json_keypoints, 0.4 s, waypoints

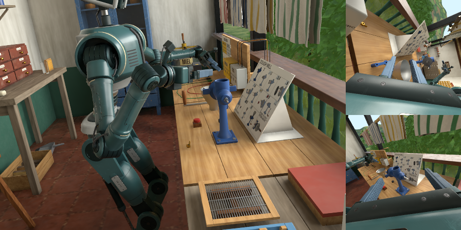R 380 -324 356, 60 79 -14, 80 -60 1, 110. L 484 506 202, 52 -79 -34, -36 -56 75, 40. Base. Camera 418 -1310 560, -11 94 -33, 99 8 -11
{"right": {"points": [308.0, -418.7, 373.4, 327.7, -284.8, 356.0, 431.5, -363.1, 356.8]}, "left": {"points": [421.5, 599.8, 242.4, 473.0, 488.8, 224.3, 494.5, 522.4, 179.2]}, "base": [0.0, 0.0, 0.000]}

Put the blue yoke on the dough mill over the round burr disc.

{"right": {"points": [308.1, -418.6, 373.4, 327.7, -284.7, 356.0, 431.6, -362.9, 356.8]}, "left": {"points": [446.7, 580.2, 228.6, 467.9, 466.8, 183.8, 504.4, 502.3, 151.7]}, "base": [0.0, 0.1, 0.000]}
